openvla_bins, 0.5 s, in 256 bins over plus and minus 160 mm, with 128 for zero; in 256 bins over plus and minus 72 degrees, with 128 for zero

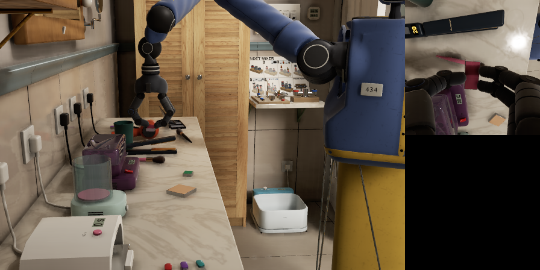R -171 -29 1482, 0 97 24, 100 2 -8, 20, tips 0 -23 159, 15 20 160, -15 20 160. Base. Camera 441, 0 -97 -23

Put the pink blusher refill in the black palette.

128 128 129 128 128 128 9 128 128 128 128 128 128 128 128 128 128 128 117
